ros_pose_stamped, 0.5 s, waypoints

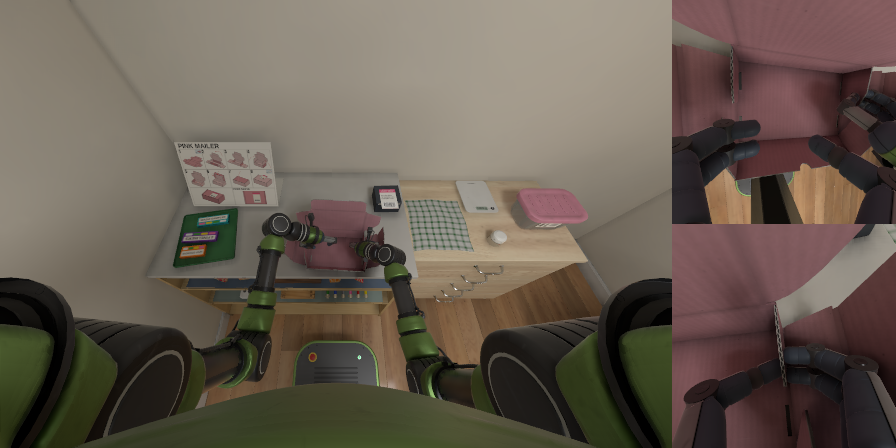R 547 -119 896, 60 -4 -80, -9 -100 -2, 0, tips 0 -8 127, 12 7 129, -12 8 130. L 505 55 975, 20 -27 -94, -11 -96 26, 47, tips 0 33 130, 12 -31 131, -12 -31 131. Base. Head 0 57. Camera 102 0 1753, 54 0 -84, 0 -100 0
right_pose: {position: {x: 0.5475, y: -0.1188, z: 0.8959}, orientation: {x: 0.948, y: -0.044, z: 0.314, w: 0.005}}
right_gripper: {position: 0.0000}
right_thumb: {thumb_x: 0.0000, thumb_y: -0.0077, thumb_z: 0.1275}
right_index: {index_x: 0.0115, index_y: 0.0069, index_z: 0.1291}
right_middle: {middle_x: -0.0115, middle_y: 0.0075, middle_z: 0.1303}
left_pose: {position: {x: 0.5049, y: 0.0548, z: 0.9747}, orientation: {x: 0.984, y: -0.041, z: 0.108, w: 0.135}}
left_gripper: {position: 0.0466}
left_thumb: {thumb_x: 0.0000, thumb_y: 0.0327, thumb_z: 0.1305}
left_index: {index_x: 0.0115, index_y: -0.0307, index_z: 0.1309}
left_middle: {middle_x: -0.0115, middle_y: -0.0311, middle_z: 0.1315}
base: {forward: 0.0000, left: 0.0000, turn_left: 0.000}
head: {pan: 0.001, tilt: 1.000}

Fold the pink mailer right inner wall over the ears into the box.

right_pose: {position: {x: 0.5465, y: -0.1185, z: 0.8900}, orientation: {x: 0.950, y: -0.044, z: 0.311, w: 0.004}}
right_gripper: {position: 0.0003}
right_thumb: {thumb_x: 0.0000, thumb_y: 0.0003, thumb_z: 0.1235}
right_index: {index_x: 0.0115, index_y: 0.0010, index_z: 0.1269}
right_middle: {middle_x: -0.0115, middle_y: -0.0015, middle_z: 0.1233}
left_pose: {position: {x: 0.5002, y: 0.0879, z: 0.9539}, orientation: {x: 0.975, y: -0.047, z: 0.097, w: 0.192}}
left_gripper: {position: 0.0418}
left_thumb: {thumb_x: 0.0000, thumb_y: 0.0294, thumb_z: 0.1295}
left_index: {index_x: 0.0115, index_y: -0.0289, index_z: 0.1306}
left_middle: {middle_x: -0.0115, middle_y: -0.0285, middle_z: 0.1302}
base: {forward: -0.0001, left: 0.0000, turn_left: 0.000}
head: {pan: 0.003, tilt: 1.000}
